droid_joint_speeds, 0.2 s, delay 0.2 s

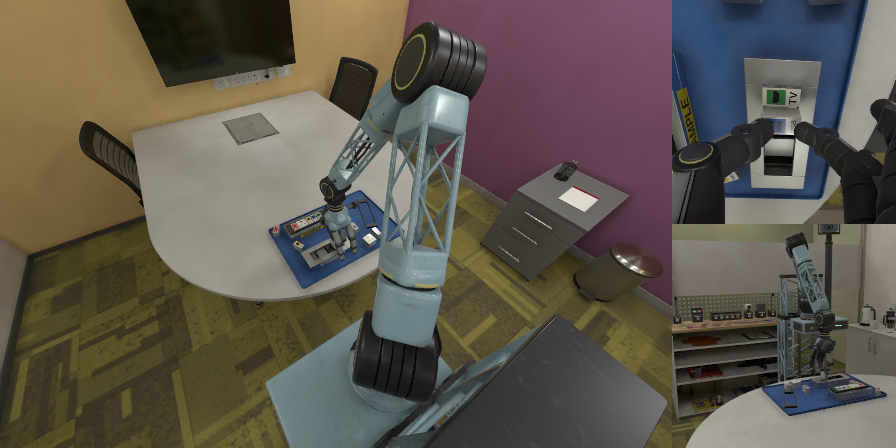R joints 47 39 31 123 140 -29 16, 553 -187 846, -1 1 -100, -100 1 1, 21, tips 0 -23 176, 30 94 176, 0 21 178, -30 95 176. Torso joints 506. Camera 6 161 1656, 56 -36 -75, -54 -84 0

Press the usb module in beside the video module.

[-0.03, 0.02, -0.02, -0.01, -0.02, 0.02, 0.03, 0.96, 0.000, 0.000, 0.000, 0.000, 0.000, 0.000, 0.000, 0.000, 0.000, 0.000, 0.000, 0.000, 0.000]
